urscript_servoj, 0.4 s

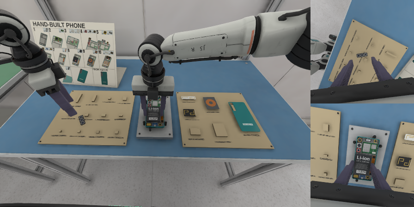R joints 104 6 -110 85 -74 73 -107, 451 21 44, 0 1 -100, 1 -100 -1, 55. L joints 99 65 -93 108 -85 93 -13, 429 326 98, 0 0 -100, 82 57 0, 63. Torso joints 377. Base. Head 2 50. Camera 147 3 454, 65 2 -76, 3 -100 0
servoj([1.8125, 0.1024, -1.9131, 1.4758, -1.2860, 1.2827, -1.8645]) # right
rq_move(145) # right
servoj([1.7338, 1.1426, -1.6316, 1.8874, -1.4803, 1.6314, -0.2209]) # left
rq_move(129) # left
set_torso([0.377])
set_base([0.000, 0.000, 0.0000])
set_head([0.0348, 0.8649])

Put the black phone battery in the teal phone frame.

servoj([1.8113, 0.1053, -1.9145, 1.4782, -1.2877, 1.2810, -1.8649]) # right
rq_move(115) # right
set_base([0.000, 0.000, 0.0004])
